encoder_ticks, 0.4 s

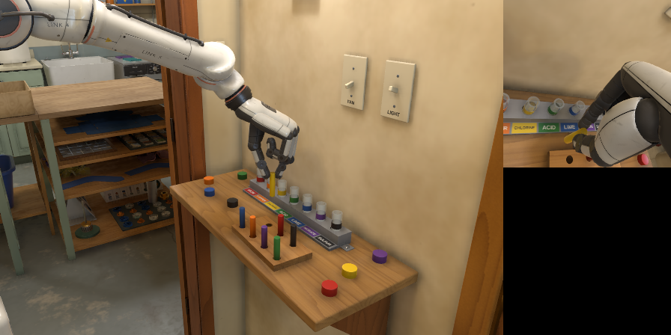R joints 1 31 81 -45 49 43, 790 -78 141, 0 0 -100, 79 -61 0, 0, tips 21 48 176, 23 78 179, 9 61 93, -14 58 83, -30 58 75. Torso joints 483. Camera 160 -786 528, 58 73 -37, 78 -62 -1
2063,2396,2970,1533,2600,2541,0,21,48,176,23,78,179,9,61,93,-14,58,83,-30,58,75,483

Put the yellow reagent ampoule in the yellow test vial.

1997,2556,2670,1422,2885,2577,0,23,58,173,25,66,175,9,64,89,-14,61,80,-31,60,72,483
